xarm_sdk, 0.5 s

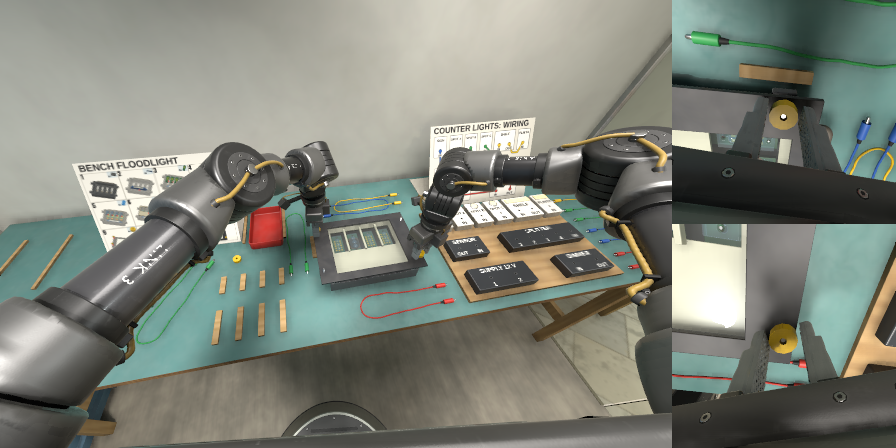R 543 -275 942, 0 0 -100, 48 -88 0, 31. L 650 34 941, 0 0 -100, 100 2 0, 31. Base. Camera 129 -4 1531, 67 -3 -74, -5 -100 0
right.set_servo_cartesian([543.2, -275.3, 941.7, -179.8, 0.0, 28.9])
right.set_gripper_position(237)
left.set_servo_cartesian([649.9, 34.2, 941.4, -179.9, 0.0, 91.0])
left.set_gripper_position(237)
base.move(0.0, 0.0, 0.0)

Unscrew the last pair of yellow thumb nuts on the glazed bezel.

right.set_servo_cartesian([542.7, -275.0, 941.9, -180.1, 0.1, -38.9])
left.set_servo_cartesian([649.8, 34.0, 941.0, -179.8, 0.0, 22.9])
